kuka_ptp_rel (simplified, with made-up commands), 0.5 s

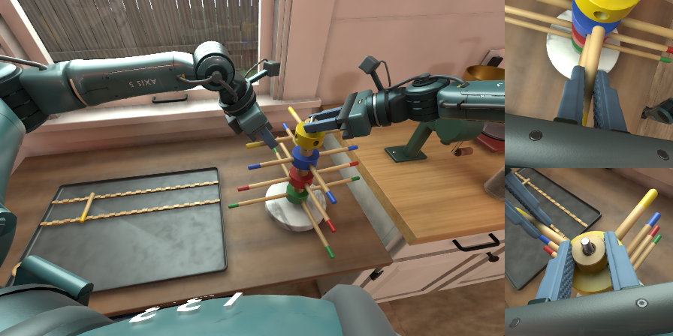R joints 107 17 -127 73 9 34 -91, 570 60 318, 10 86 -50, 99 -11 0, 30. L joints 88 52 -86 107 -93 61 4, 510 139 290, 32 -41 -85, -79 -61 0, 11. Torso joints 489. Base. Head 21 45. Camera 105 29 619, 66 25 -71, 36 -93 0

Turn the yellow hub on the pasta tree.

R: PTP_REL {A1 -1.07, A2 -0.93, A3 -0.09, A4 -1.28, A5 -0.35, A6 0.79, A7 0.06}
R: GRIP(20.4)
L: PTP_REL {A1 -0.55, A2 -3.70, A3 0.39, A4 -3.56, A5 -0.31, A6 -1.13, A7 -0.76}
L: GRIP(0.0)
